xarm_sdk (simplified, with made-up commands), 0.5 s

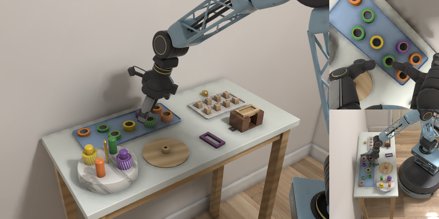R 650 -249 61, 31 -6 -95, -9 -100 4, 41, tips 0 -33 158, 30 125 156, 0 31 161, -30 125 157. Camera 368 702 676, 19 -83 -52, -98 -22 -1
arm.set_servo_cartesian([649.9, -248.7, 60.5, 177.8, -18.3, -4.2])
arm.set_gripper_position(229)
arm.move_thumb(0.0, -33.3, 157.7)
arm.move_index(30.3, 125.1, 156.5)
arm.move_middle(0.0, 30.9, 160.5)
arm.move_ring(-30.3, 125.0, 156.8)

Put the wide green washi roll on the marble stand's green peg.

arm.set_servo_cartesian([650.1, -268.4, 51.9, 177.8, -18.4, -3.1])
arm.move_thumb(0.0, -32.8, 157.8)
arm.move_index(30.3, 125.9, 156.1)
arm.move_middle(0.0, 31.0, 160.4)
arm.move_ring(-30.3, 124.9, 156.9)
